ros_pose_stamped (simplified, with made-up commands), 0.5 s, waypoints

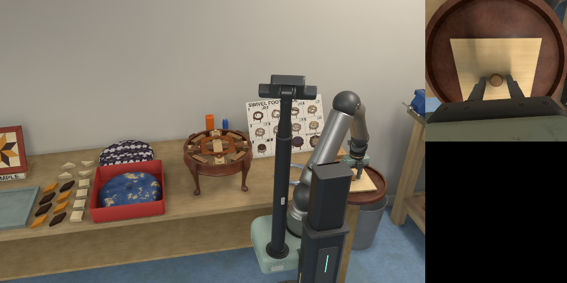R 298 -335 39, 0 0 -100, -1 -100 0, 45. Base. Camera -1094 515 1224, 84 -11 -53, -16 -99 -5
pose: {position: {x: 0.2981, y: -0.3349, z: 0.0387}, orientation: {x: -1.000, y: 0.004, z: 0.001, w: 0.001}}
gripper: {position: 0.0452}
base: {forward: 0.0000, left: 0.0000, turn_left: 0.000}

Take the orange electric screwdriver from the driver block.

pose: {position: {x: 0.3008, y: -0.3295, z: 0.0608}, orientation: {x: -1.000, y: 0.004, z: 0.000, w: 0.001}}
